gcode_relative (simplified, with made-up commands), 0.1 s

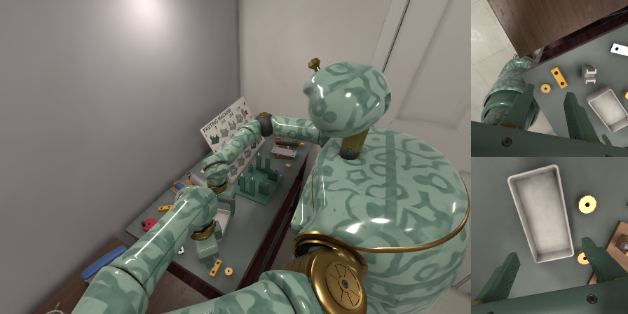R 445 -5 860, -1 -1 -100, 98 19 -1, 83. L 352 202 950, -1 0 -100, 77 -64 0, 41. Base. Camera 125 425 1514, 40 -69 -61, -88 -48 -3

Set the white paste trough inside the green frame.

T1 G91 G1 X0.1 Y0.1 Z-0.9 A0.2 B0.1 C0.2 S83.0
